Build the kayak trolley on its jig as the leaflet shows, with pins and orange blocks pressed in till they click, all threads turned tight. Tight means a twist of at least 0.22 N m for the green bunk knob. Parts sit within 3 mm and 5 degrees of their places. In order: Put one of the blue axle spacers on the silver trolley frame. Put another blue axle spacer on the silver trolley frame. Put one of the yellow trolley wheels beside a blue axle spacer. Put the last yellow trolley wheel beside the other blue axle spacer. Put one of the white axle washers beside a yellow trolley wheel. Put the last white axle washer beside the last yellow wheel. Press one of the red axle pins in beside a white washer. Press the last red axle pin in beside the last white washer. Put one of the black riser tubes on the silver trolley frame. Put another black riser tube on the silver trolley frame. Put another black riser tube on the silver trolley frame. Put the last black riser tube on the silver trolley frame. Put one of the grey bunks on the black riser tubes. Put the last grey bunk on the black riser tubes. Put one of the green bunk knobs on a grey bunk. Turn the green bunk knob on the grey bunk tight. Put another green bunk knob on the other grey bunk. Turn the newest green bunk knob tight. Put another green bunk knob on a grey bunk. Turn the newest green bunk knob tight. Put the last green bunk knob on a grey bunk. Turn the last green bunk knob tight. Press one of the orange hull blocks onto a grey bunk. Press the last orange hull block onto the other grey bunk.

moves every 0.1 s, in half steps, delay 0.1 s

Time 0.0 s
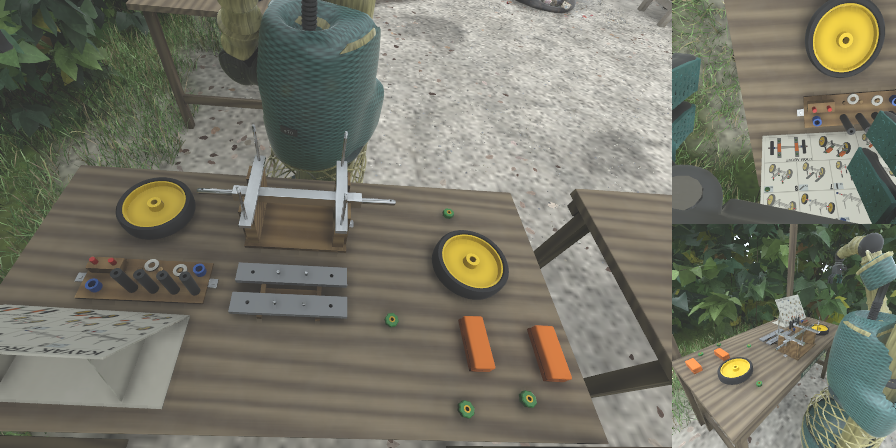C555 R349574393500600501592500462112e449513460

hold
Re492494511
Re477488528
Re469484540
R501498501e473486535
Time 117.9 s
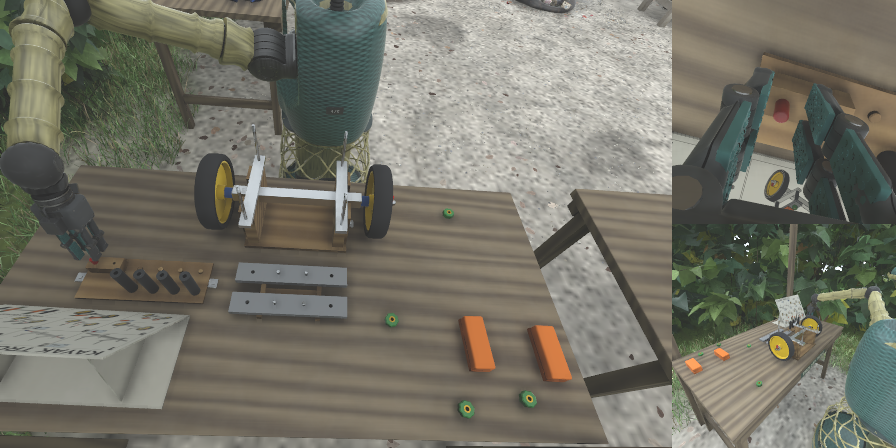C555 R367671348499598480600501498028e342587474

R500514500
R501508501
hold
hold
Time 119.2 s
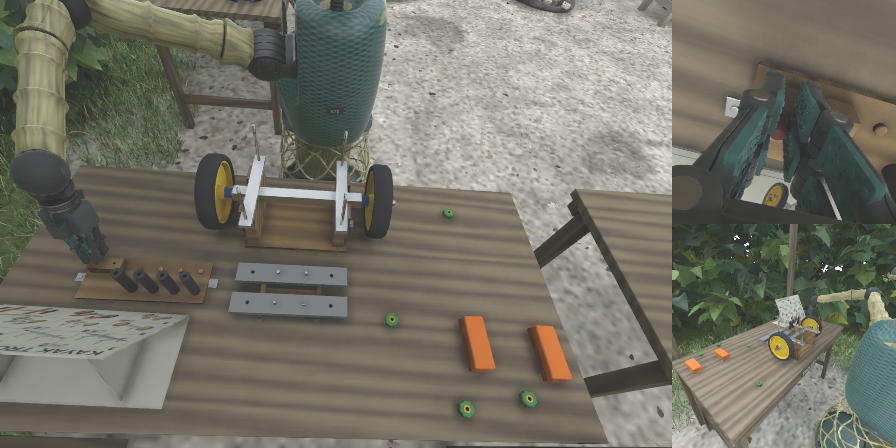C555 R367673348499598480600500498011e341588474

R504458504500498500500
R514450511500488500500
R527448521501476501500e493500521
R547446535501460501500e486510528
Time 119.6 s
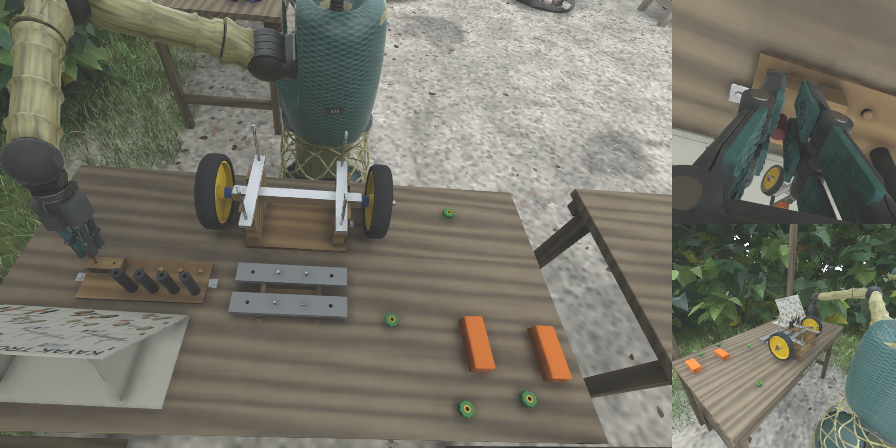C555 R369664350500598480600501504011e341586477

R564446549501446499500e480520534
R581446564501430499500e469560528
R593448573503418500500e465592516
R596450576503412500500e472588506
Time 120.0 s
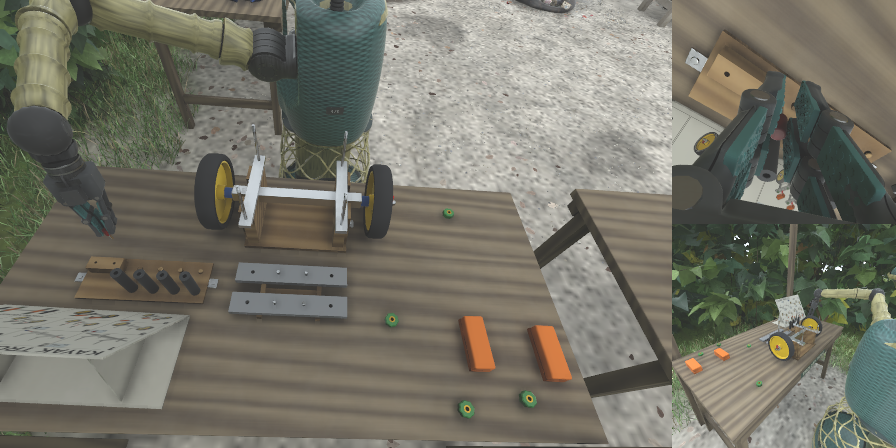C555 R387651363510598483584501554011e335598483

R598448578501410499500e484564496
R598450578501414499500e496526493
R593456573503420500500
R584466561503430500500
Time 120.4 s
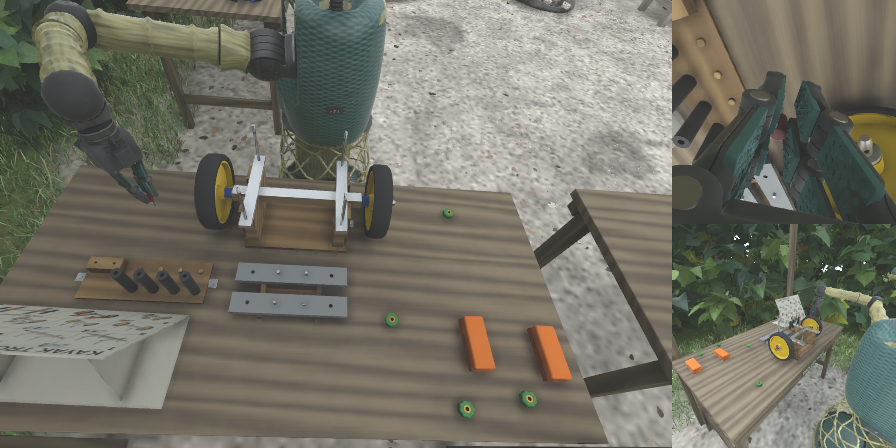C555 R407641379517598492535501594011e333605483

R569480549503444500500
R552500535501460499500
R537514523501474499500
R527524510501486499500
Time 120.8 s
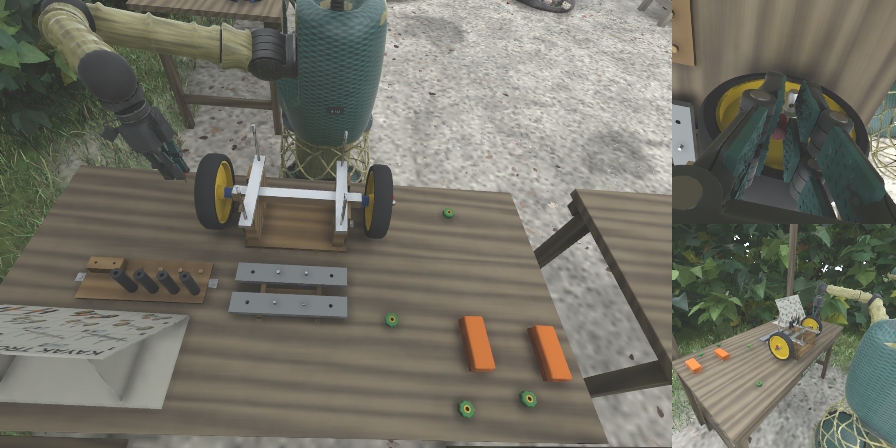C555 R418639386518598498506501600011e335601481

R520526503
R511522503
R504514501
R503506500
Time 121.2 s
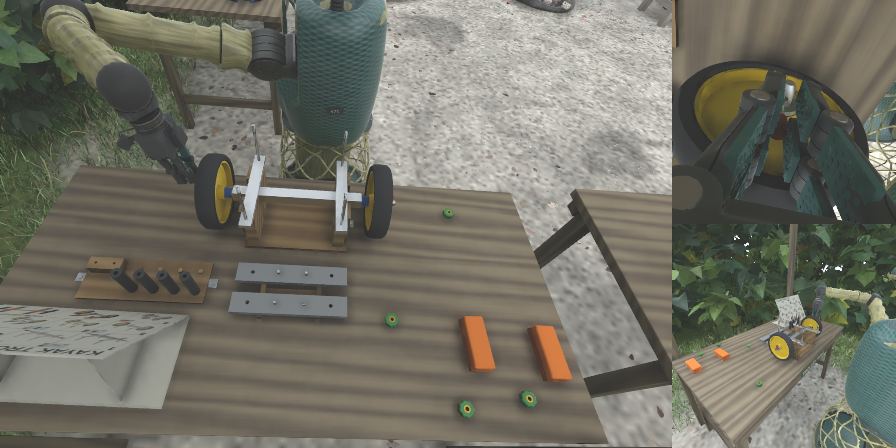C555 R421644387519598500502500600011e335601480

hold
hold
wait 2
R501500501
R500502503
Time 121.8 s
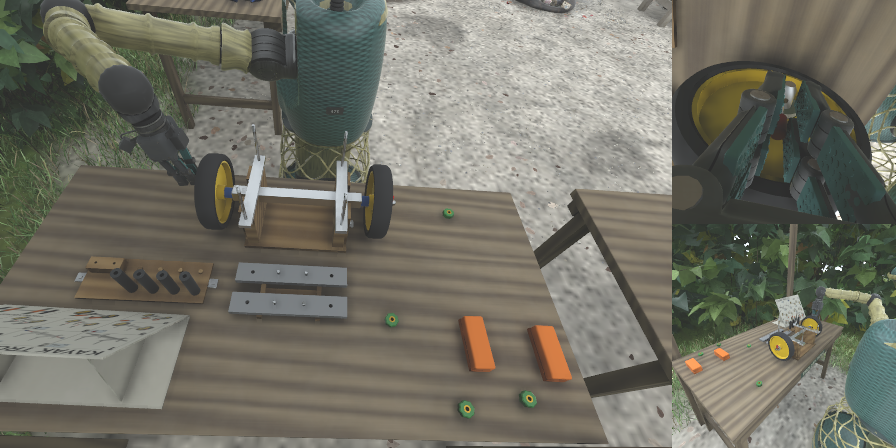C555 R421644387519598500502500600011e335601480

R501504504
R501506504499500499500
R503508503
R503510503
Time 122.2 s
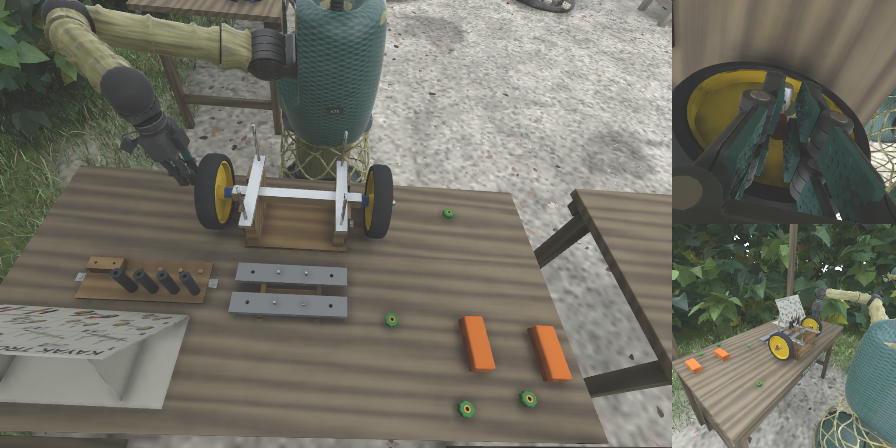C555 R421646388519598499502501600011e334603481

R503510503
R501510501
R500510500
R501510499
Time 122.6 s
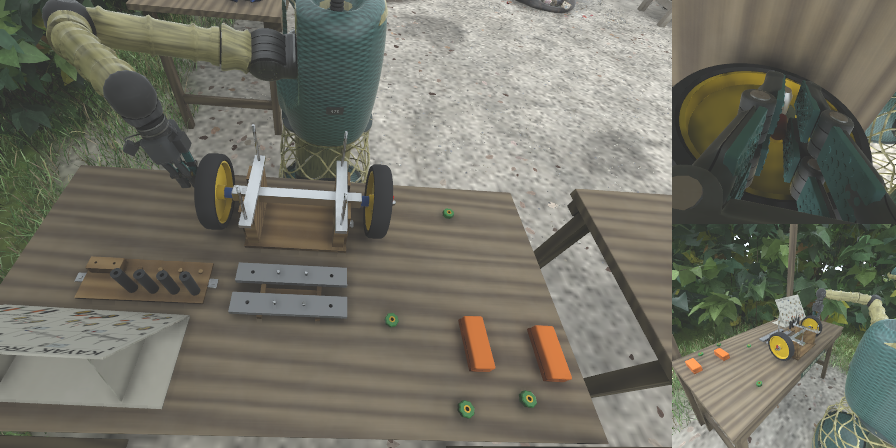C555 R421648388520598499502501600011e334604481

R500510500
R500512500
R500516500
R500514500
